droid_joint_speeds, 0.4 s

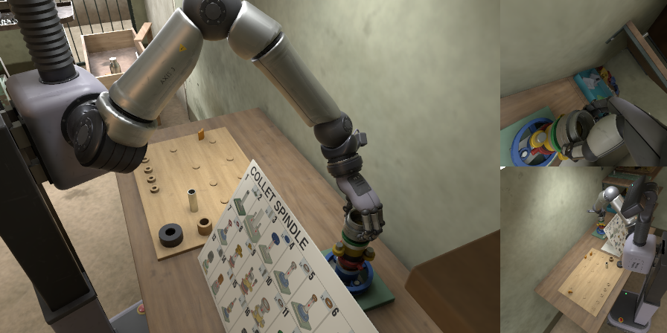R joints 142 11 -32 104 132 31 -74, 412 -467 196, 0 0 -100, -11 -99 0, 50, tips 13 8 105, 19 70 105, 4 70 106, -11 64 102. Torso joints 845. Base. Camera -54 -717 730, 48 62 -62, 79 -62 -1

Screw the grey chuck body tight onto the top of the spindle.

[-0.35, 0.59, 0.49, -1.07, 0.35, 1.61, 1.18, 0.56, 0.001, 0.001, -0.002, 0.000, 0.000, 0.000, 0.000, 0.000, 0.000, 0.002, 0.003, 0.000, -0.001, 0.000, 0.000, 0.000]
